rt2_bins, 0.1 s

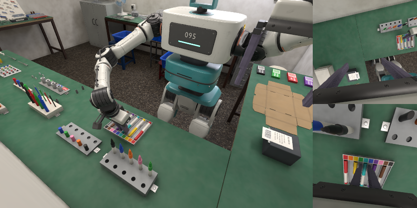R 453 -136 27, -29 -2 -96, 7 -100 0, 21. L 379 311 413, 0 0 -100, 0 -100 0, 128. Base. Camera 769 253 604, -64 -42 -65, -57 82 3

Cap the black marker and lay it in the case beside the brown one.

0 128 128 137 128 119 128 198 128 128 128 128 128 128 0 128 128 128
